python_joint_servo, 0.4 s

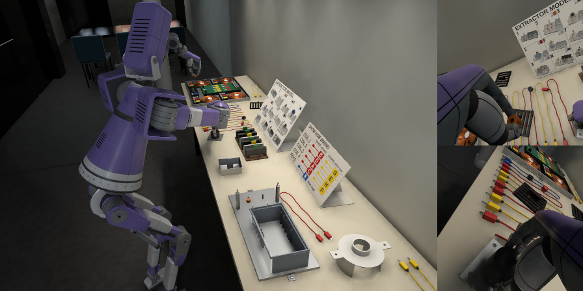R joints 96 -5 -94 55 60 -41 18, 556 193 35, 1 0 -100, 62 79 0, 50, tips 15 15 125, 24 80 126, 6 81 126, -10 40 66. L joints 121 69 -68 102 81 -80 24, 538 321 367, 0 0 -100, -99 15 0, 4, tips 16 -33 124, 16 -59 126, 6 -45 63, -10 -43 56. Torso joints 405. Base. Camera -383 -1170 883, 50 71 -49, 80 -60 -6
right.servo_j([1.670, -0.093, -1.634, 0.967, 1.056, -0.707, 0.316])
right.gripper.move(0.050)
right.move_thumb(0.015, 0.015, 0.125)
right.move_index(0.024, 0.080, 0.126)
right.move_middle(0.006, 0.081, 0.126)
right.move_ring(-0.010, 0.040, 0.066)
left.servo_j([2.106, 1.211, -1.181, 1.784, 1.414, -1.400, 0.419])
left.gripper.move(0.004)
left.move_thumb(0.016, -0.033, 0.124)
left.move_index(0.016, -0.059, 0.126)
left.move_middle(0.006, -0.045, 0.063)
left.move_ring(-0.010, -0.043, 0.056)
torso.move(0.405)
base.move(0.000, 0.000, 0.000)

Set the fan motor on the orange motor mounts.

right.servo_j([1.695, -0.062, -1.623, 1.034, 1.039, -0.743, 0.359])
right.gripper.move(0.032)
right.move_thumb(0.016, 0.034, 0.121)
right.move_index(0.023, 0.067, 0.124)
right.move_middle(0.006, 0.070, 0.123)
right.move_ring(-0.010, 0.040, 0.061)
left.servo_j([2.107, 1.212, -1.181, 1.786, 1.414, -1.401, 0.420])
left.gripper.move(0.000)
left.move_thumb(0.016, -0.048, 0.119)
left.move_index(0.019, -0.041, 0.119)
